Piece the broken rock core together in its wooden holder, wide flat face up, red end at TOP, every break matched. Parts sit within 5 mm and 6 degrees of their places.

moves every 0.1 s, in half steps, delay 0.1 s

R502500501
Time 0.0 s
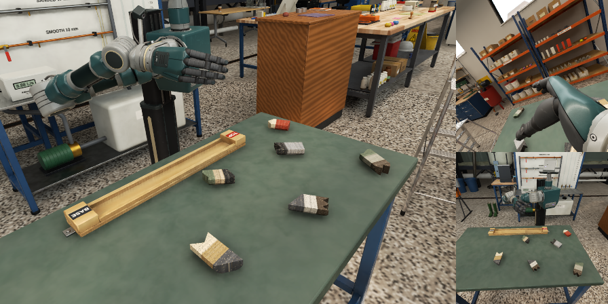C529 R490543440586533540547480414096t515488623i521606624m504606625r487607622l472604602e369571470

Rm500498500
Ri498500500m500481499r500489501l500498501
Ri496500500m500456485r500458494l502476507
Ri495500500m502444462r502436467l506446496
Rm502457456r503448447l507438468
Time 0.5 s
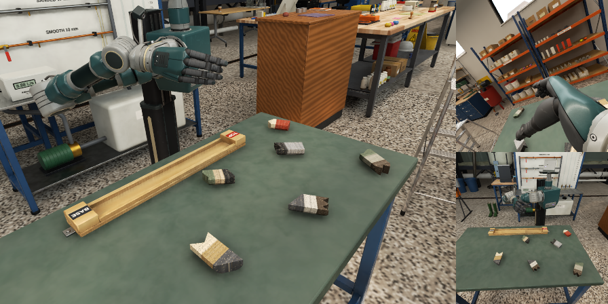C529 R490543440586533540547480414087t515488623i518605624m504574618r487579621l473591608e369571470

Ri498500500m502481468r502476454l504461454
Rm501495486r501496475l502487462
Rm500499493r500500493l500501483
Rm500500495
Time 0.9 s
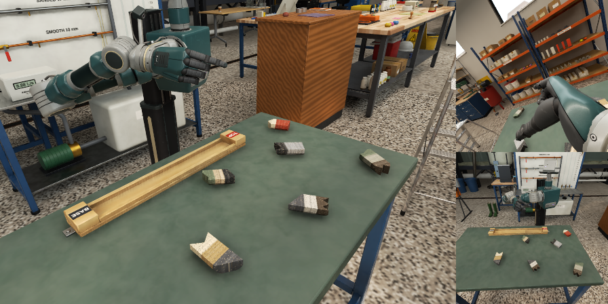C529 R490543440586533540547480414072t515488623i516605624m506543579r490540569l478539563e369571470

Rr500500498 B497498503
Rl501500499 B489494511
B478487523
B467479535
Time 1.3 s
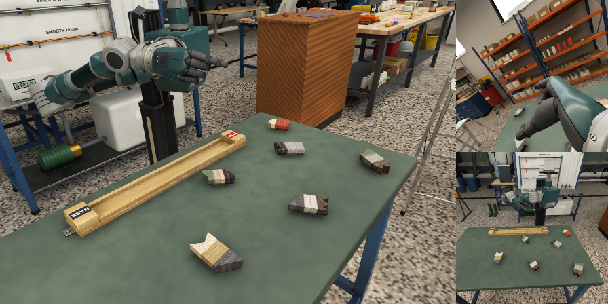C529 R490543441584533542550480416072t515488623i516605624m506544574r490540566l479539560e367571467

B459473545
B452468552
B447465557
B445464560
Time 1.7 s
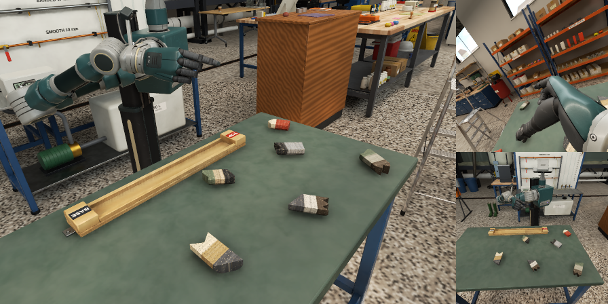C529 R482543444578533554562480424072t515488623i516605624m506544574r490540566l479539560e358571453

B445464560
B447465558
B450467554
B457471548
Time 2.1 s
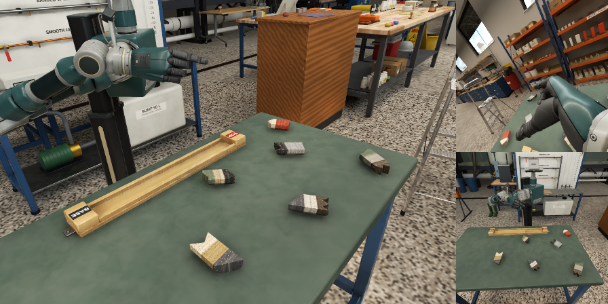C529 R474543446569533565572480434072t515488623i516605624m506544574r490540566l479539560e351571438

B465477539
B474483529
R506500507 B484490517
hold
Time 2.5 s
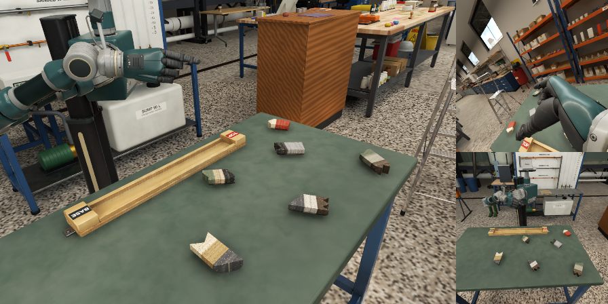C529 R469543447561533572579480442072t515488623i516605624m506544574r490540566l479539560e347570424

hold
hold
hold
hold
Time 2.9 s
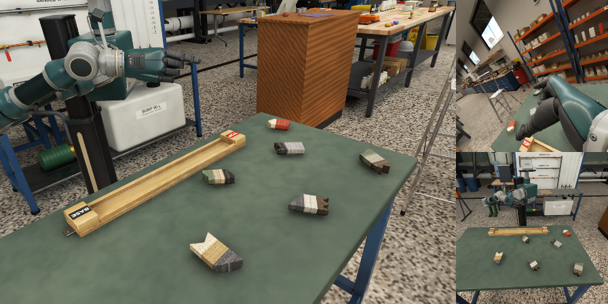C529 R469543447561533572579480442072t515488623i516605624m506544574r490540566l479539560e347570423

hold
hold
hold
hold
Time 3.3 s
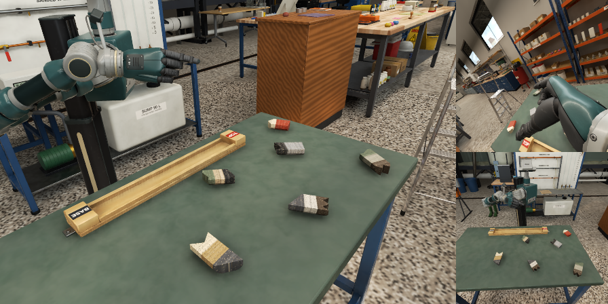C529 R469543447561533572579480442072t515488623i516605624m506544574r490540566l479539560e347571423

hold
R507496504502498500500
R514492505506496499500
R522488507510496498500e519488485
R531482509514494497500e521482478
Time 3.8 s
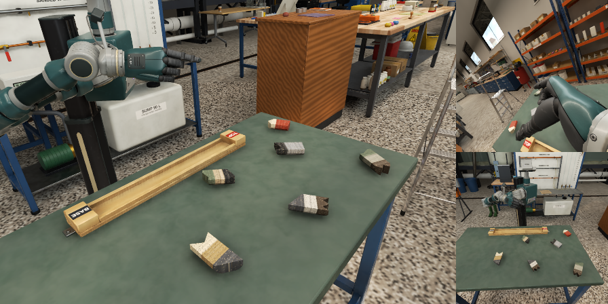C529 R470542447560531574580480443072t515488623i516605624m506544574r490540566l479539560e348570422

R538478513519492495500e533478474
R546474513525492494500e544478471
R554472518530490497500e554478466
R559468523536488497500e559472465
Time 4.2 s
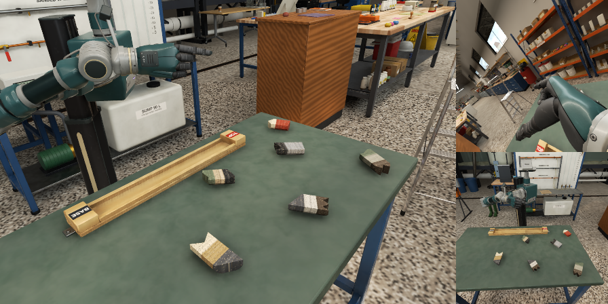C529 R477537449557519580582485445072t515488623i516605624m506544574r490540566l479539560e355566416

R565466530543486500500
R568462535552486504500
R572460542560484508500
R575460548567482515500
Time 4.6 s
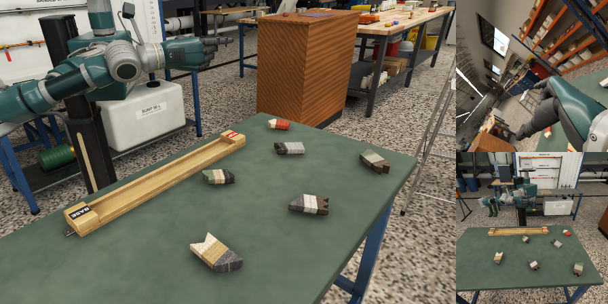C529 R492528455547488588588505453072t515488623i516605624m506544574r490540566l479539560e374558407

R581462552575480519500
R584468556580478526500
R588480559584480531500
R591494562585480537500
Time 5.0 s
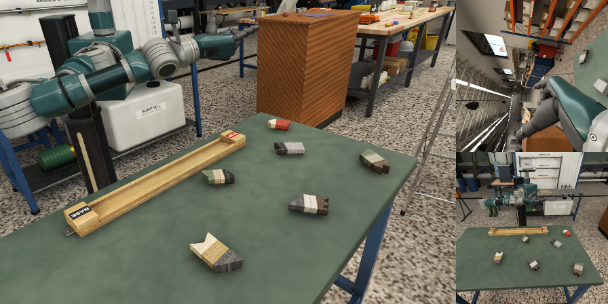C529 R507520464539453579591534475072t515488623i516605624m506544574r490540566l479539560e391555404

R594508566585482543500
R595524570586484549500
R594544574585486555500e620510528
R591566577587488561500
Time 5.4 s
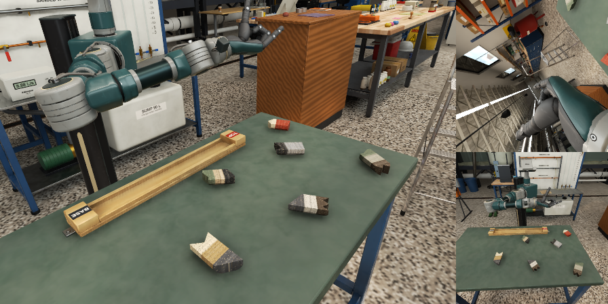C529 R528521475549426546576562518072t515488623i516605624m506544574r490540566l479539560e417553406

R589586577591492570500
R580600575593498578500
R563610571592504583500
R544612563586510582500e569508547
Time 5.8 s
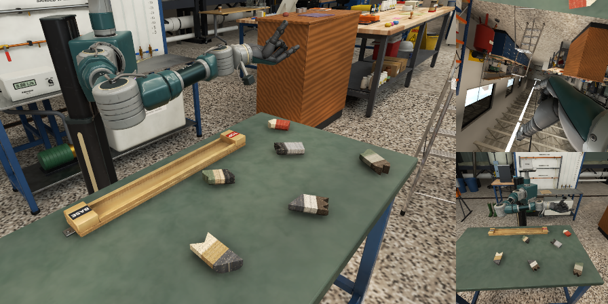C529 R548539489582443504541563566072t515488623i516605624m506544574r490540566l479539560e441557416

R526608557577514578500e558498544
R512600551567518574500e549494540
R499592548560520570500e539494534
R490576544554520563500e532496531
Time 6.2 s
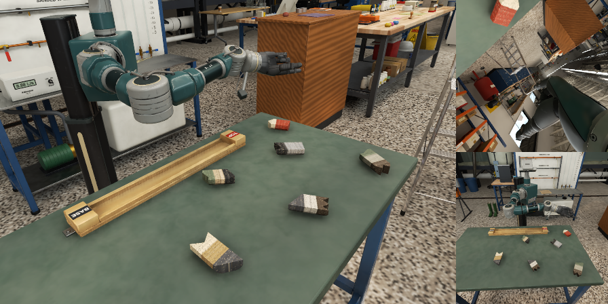C529 R556564500598501478520533592072t515488623i516605624m506544574r490540566l479539560e454558425

R483568541547522557500e527492526
R478560538539522552500e525492525
R477548534532520546500e522492523
R478536530526516539500e517492519
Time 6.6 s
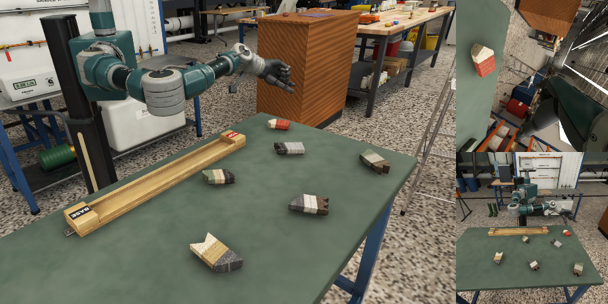C529 R553581508583550473526509596072t515488623i516605624m506544574r490540566l479539560e461556432

R479528524520514530500e512498514
R482520519516512523500e509500510
R487514513510508516500e506498507
R492508508504504509500
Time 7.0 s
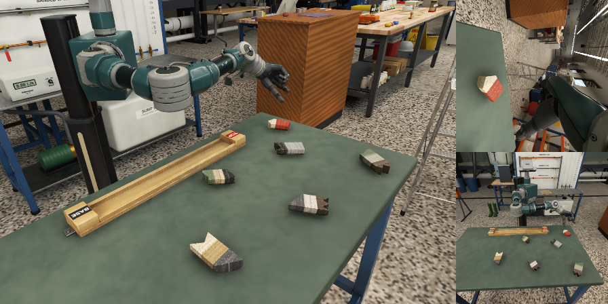C529 R549589513565571475536501593072t515488623i516605624m506544574r490540566l479539560e464555435

R495502505
hold
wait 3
R497496505
hold
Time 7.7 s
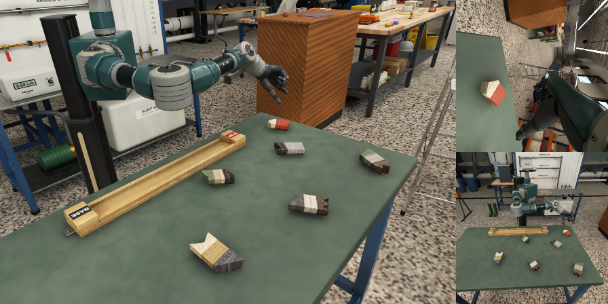C529 R548590514562575475537500593072t515488623i516605624m506544574r490540566l479539560e464555436

hold
hold
R497516505t500504501i500497501
R494534510t500509501i499491501
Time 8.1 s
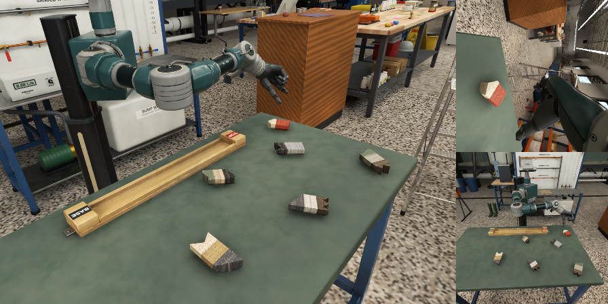C529 R548590514562574475537500593072t515488623i516605624m506544574r490540566l479539560e464555436

R493554514500498500500t500511501i500489501
R491564514t500506500i500493500
R491568514t500502500i500498500
R493562514500498498500t500502500i500499500
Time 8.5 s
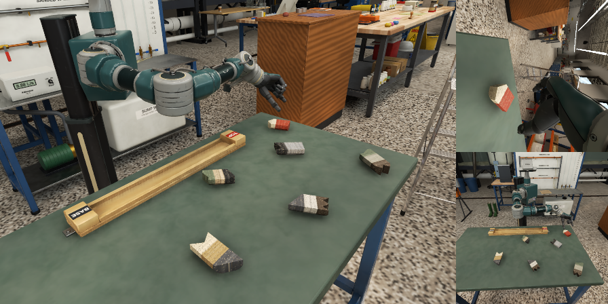C529 R547600516562575476536500593056t515498624i515595625m506544574r490540566l479539560e465560437

R495552512
R496542509
R495534505
R497528503
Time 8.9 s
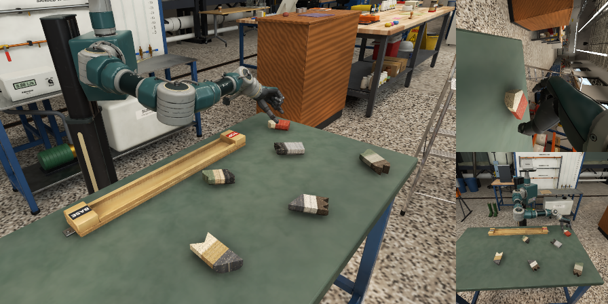C529 R546612519563574476536500593054t515500624i515594625m506544574r490540566l479539560e465568438

R498522500
R499516502e500502500
hold
hold
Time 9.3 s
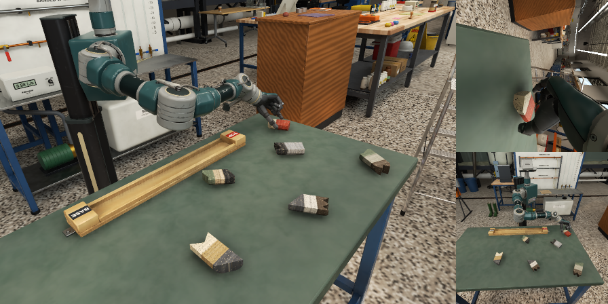C529 R546616519563574476536500593054t515500624i515593625m506544574r490540566l479539560e465569439

hold
hold
Rt500506500i500493500
R498500500t500512500i500487500
Rt500513500i500487500
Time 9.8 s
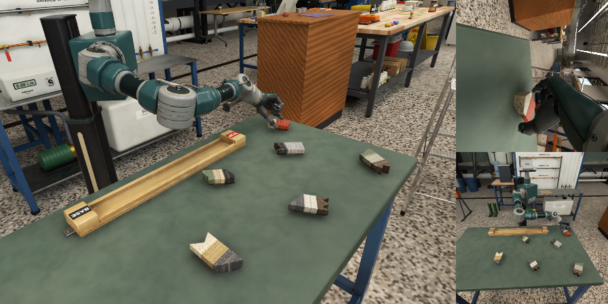C529 R546616519563574476536500593049t515503624i515590625m506544574r490540566l479539560e465569439

Rt500512500i500487500
Rt500510500i500495500
Rt500503500i500495500
Rl500500499
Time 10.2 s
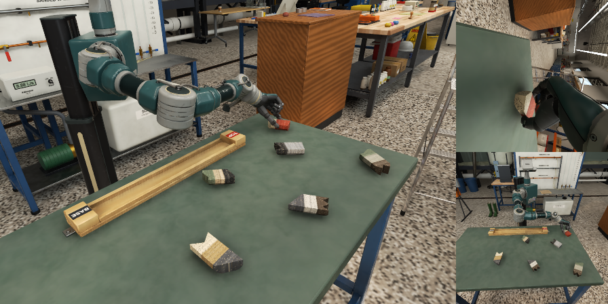C529 R546617519563574476536500593031t515515624i515578625m506544574r490540566l479539560e465569439

Rt500505499i500491499m500500497r500501498l500500498
Rt501511499i501486498r500500497l500500497
Rt501512499m500500497r500500497
R499490502t501515498i502485497m500500497r500500497l501501497
R499474502t501516498m500500497r500500497
R497452503i501485497m500500497r500500497l501501498
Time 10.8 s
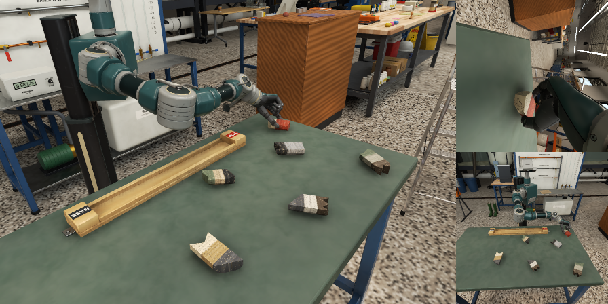C529 R546616519563574476536500593029t516515624i515575625m506544570r490540562l479540556e465568439

R494432501500498500500m500500497r500500497l500500498
R479426491500490500500
R453434476500478500500m500500497r500501497l500500498
R431456461500468500500
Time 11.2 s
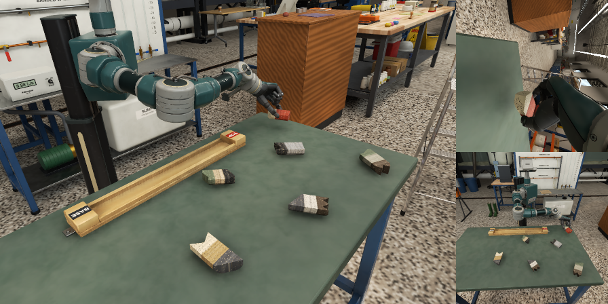C529 R545604518563574478533500594029t516515625i515575625m506544567r490540559l479540554e464563436

R421478455500462500500t500516498m500500497l500501498
R419496456500458502500
R420500458500458502500m500501498r500501499
R420500458500460502500
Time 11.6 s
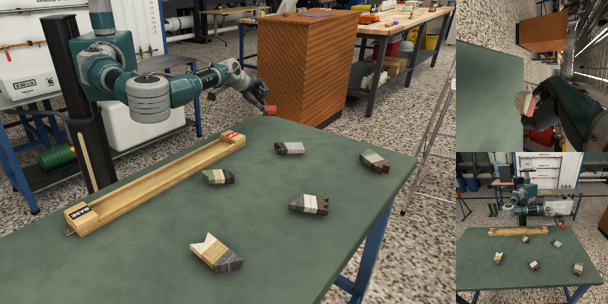C529 R530599510567574495508500600029t516515625i515575625m506544564r490541557l478541552e450557422

R420500458500460500500
R422500457500460500500t499515497r499501499l500501499
R421500455500460500500
R421498455500458502500
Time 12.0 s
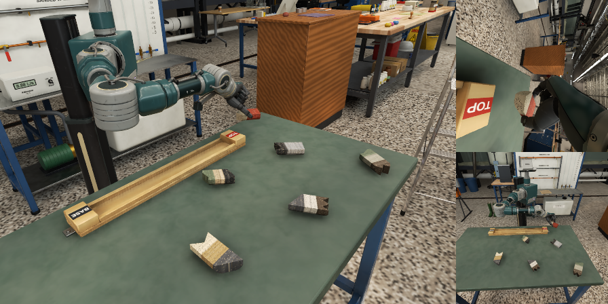C529 R513599501566574514479500598030t516515625i515575625m506545563r490542557l478541551e434557412

R420500458499458502500
R422500459500458502500
R422500457500458500500
R426500458500462500500
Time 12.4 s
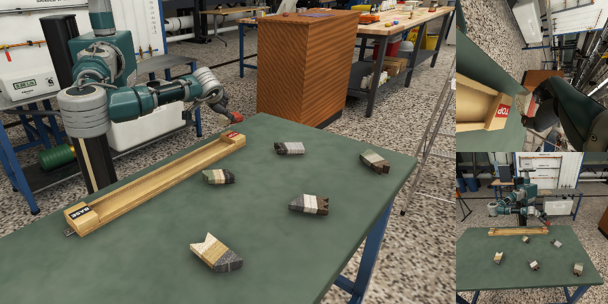C529 R497599493559574532452500587030t515515624i515575625m506545563r490542556l478542551e420558407

R434500465500466502500
R446500472499472502500
R460500479499478502500
R474500488498486500500
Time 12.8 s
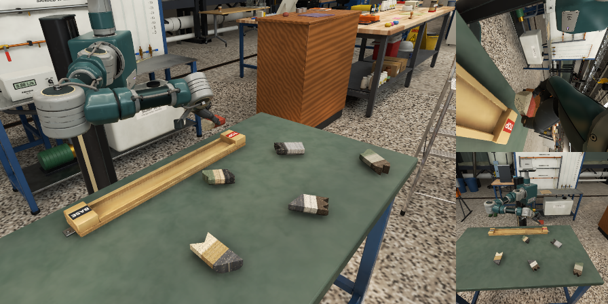C529 R483599485549574546432500573030t515515624i515575625m506545563r490542556l478542551e411556405

hold
R496500501
R498500500500500502500
hold
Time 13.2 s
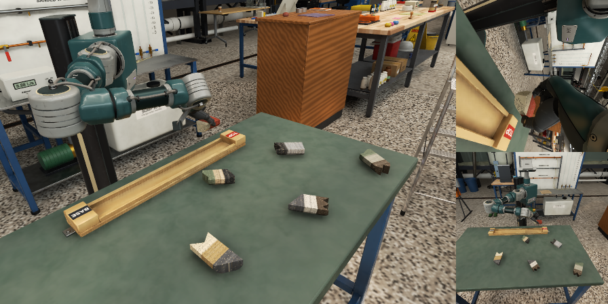C529 R480599484546574548427500569030t515515624i515575625m506545563r490542556l478542551e409556404

hold
hold
R508510490500500498500
R519522477
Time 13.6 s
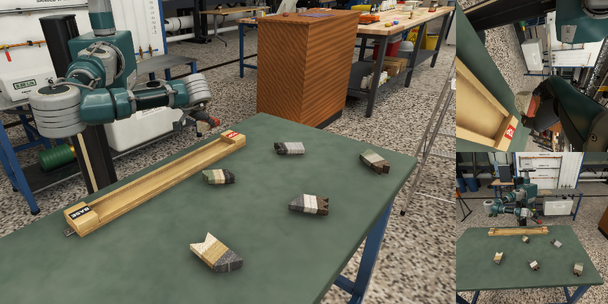C529 R480599483546574549427500569030t515515624i515575625m506545563r490542556l478542551e409556405

R528534464501500498500
R531538459
R525540467
R520536479500500498500
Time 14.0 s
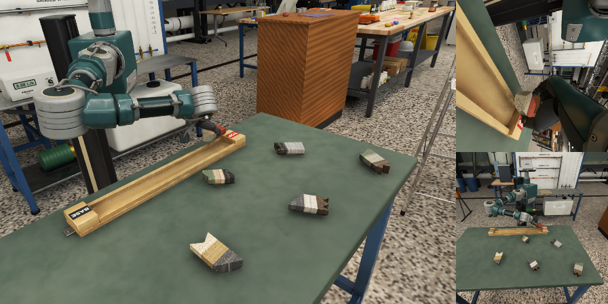C529 R486605477547573549427500569030t515515624i515575625m506545563r490542556l478542551e411557405

R511530493
R507522504
R504514509e513500501
R504506509e511496502
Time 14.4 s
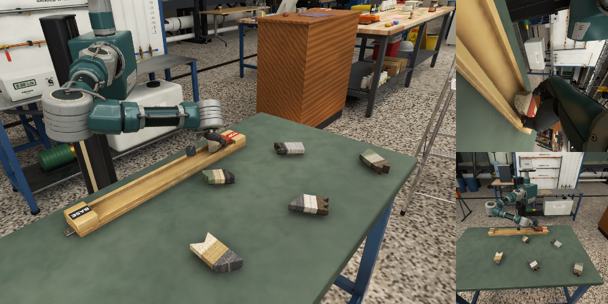C529 R489612474547573550427500569030t515515624i515575625m506545563r490542556l478542551e414559405

R501502506
R499504504
hold
hold
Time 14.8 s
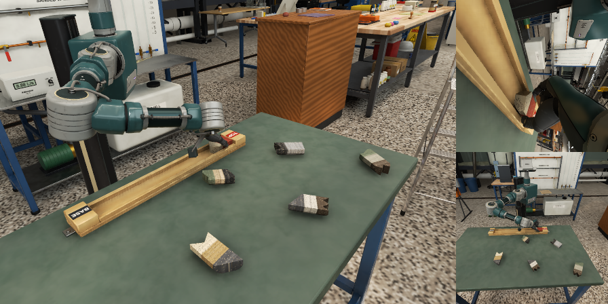C529 R490614475547573550427500569030t515515624i514575625m506545563r490542556l478542551e415558406

Rt500512499i502489499r500501500
Rt500504500i501496500r500501500
R499498502t500499500i500501500r500499500
Rt500499500r500499500
